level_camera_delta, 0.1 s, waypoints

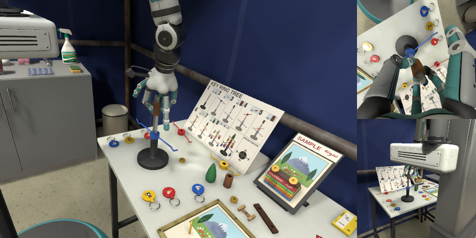R -42 303 666, -12 97 23, 75 -7 66, 24, tips 0 -19 147, 90 -29 144, 13 17 148, -11 16 147, -98 -32 141. Base. Camera 1291, 5 45 89, 99 -11 0

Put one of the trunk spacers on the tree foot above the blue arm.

R501525499517500507485t500507497i501500500m496492496r503495498l498499498
